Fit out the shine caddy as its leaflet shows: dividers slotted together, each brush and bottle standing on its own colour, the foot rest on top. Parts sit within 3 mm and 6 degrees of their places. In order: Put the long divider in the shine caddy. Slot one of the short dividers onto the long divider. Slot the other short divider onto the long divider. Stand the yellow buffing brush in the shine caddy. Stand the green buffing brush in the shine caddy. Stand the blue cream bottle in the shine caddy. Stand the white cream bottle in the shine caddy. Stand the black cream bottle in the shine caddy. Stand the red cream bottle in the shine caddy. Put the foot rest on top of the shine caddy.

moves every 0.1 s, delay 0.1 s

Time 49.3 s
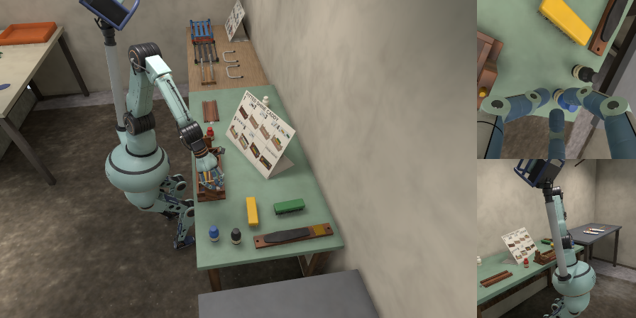C547 R476735433535589470508465407018t500483647i515509647m486509646e408629507

B485461499
B485460500
B486461500
B486462500
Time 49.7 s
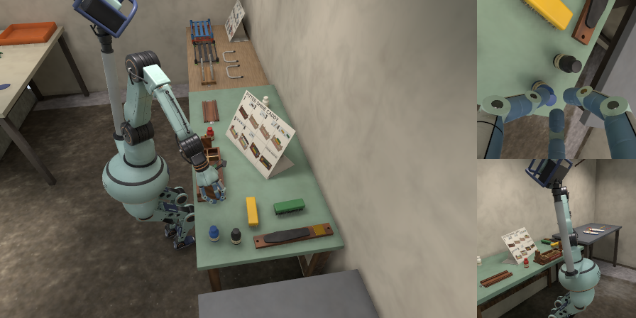C547 R479735415535589470508465407018t500483647i515509647m486509646e411629489

B486463500
B487465500
B487467499
B488468499
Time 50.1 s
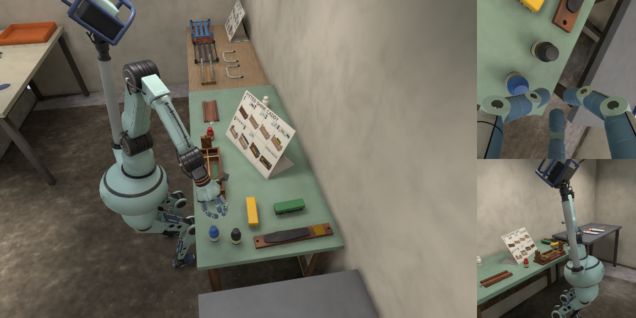C547 R481735398535589470508465407018t500483647i515509647m486509646e413629472

B489471500
B490474500
B491476500
B492479500
